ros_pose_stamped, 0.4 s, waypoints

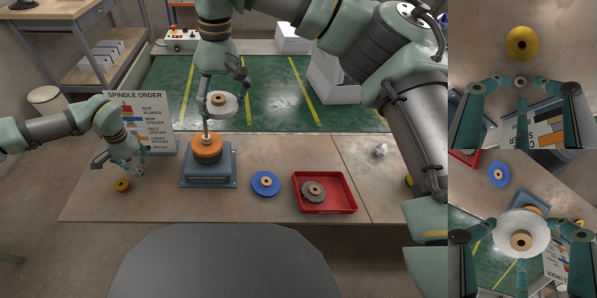R 500 17 1090, 0 -1 -100, -1 100 -1, 90, tips 0 -55 147, 46 25 147, -46 25 147. L 485 307 829, 0 0 -100, 0 100 0, 44, tips 0 30 146, 26 -15 147, -26 -15 147. Base. Head 0 50. Camera 104 2 1384, 64 0 -77, 0 -100 0
right_pose: {position: {x: 0.5005, y: 0.0169, z: 1.0902}, orientation: {x: 0.004, y: -1.000, z: 0.003, w: 0.002}}
right_gripper: {position: 0.0902}
right_thumb: {thumb_x: 0.0000, thumb_y: -0.0549, thumb_z: 0.1470}
right_index: {index_x: 0.0458, index_y: 0.0250, index_z: 0.1465}
right_middle: {middle_x: -0.0459, middle_y: 0.0247, middle_z: 0.1466}
left_pose: {position: {x: 0.4849, y: 0.3069, z: 0.8285}, orientation: {x: 0.000, y: 1.000, z: -0.001, w: 0.000}}
left_gripper: {position: 0.0438}
left_thumb: {thumb_x: 0.0000, thumb_y: 0.0296, thumb_z: 0.1464}
left_index: {index_x: 0.0258, index_y: -0.0153, index_z: 0.1466}
left_middle: {middle_x: -0.0261, middle_y: -0.0148, middle_z: 0.1468}
base: {forward: 0.0000, left: 0.0000, turn_left: 0.000}
head: {pan: -0.001, tilt: 0.873}

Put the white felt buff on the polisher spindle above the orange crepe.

right_pose: {position: {x: 0.5098, y: 0.0560, z: 1.0747}, orientation: {x: 0.004, y: -1.000, z: 0.000, w: -0.001}}
right_gripper: {position: 0.0755}
right_thumb: {thumb_x: 0.0000, thumb_y: -0.0422, thumb_z: 0.1463}
right_index: {index_x: 0.0268, index_y: 0.0131, index_z: 0.1435}
right_middle: {middle_x: -0.0267, middle_y: 0.0124, middle_z: 0.1436}
left_pose: {position: {x: 0.4848, y: 0.3064, z: 0.8217}, orientation: {x: 0.000, y: 1.000, z: 0.000, w: 0.002}}
left_gripper: {position: 0.0441}
left_thumb: {thumb_x: 0.0000, thumb_y: 0.0297, thumb_z: 0.1464}
left_index: {index_x: 0.0264, index_y: -0.0150, index_z: 0.1468}
left_middle: {middle_x: -0.0264, middle_y: -0.0149, middle_z: 0.1462}
head: {pan: 0.000, tilt: 0.871}
